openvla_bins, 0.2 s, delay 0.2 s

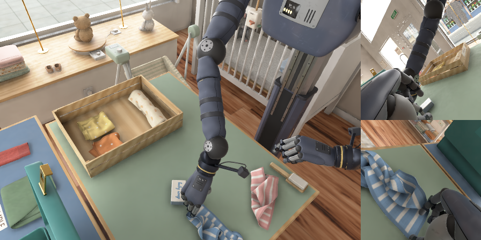R 57 283 817, -3 69 72, -53 60 -60, 24, tips 15 19 124, 15 74 125, 7 43 74, -10 40 66, -21 39 59. L 306 106 757, -56 41 72, 75 62 23, 20, tips 15 -22 124, 16 -71 125, 6 -44 74, -10 -40 66, -21 -39 59. Base. Camera 1604, 3 -69 -72

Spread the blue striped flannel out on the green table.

127 129 129 128 128 128 66 128 128 128 128 128 128 128 128 128 128 128 128 128 128 128 128 128 128 128 128 128 53 128 128 128 128 128 128 128 128 128 128 128 128 128 128 128 128 128 128
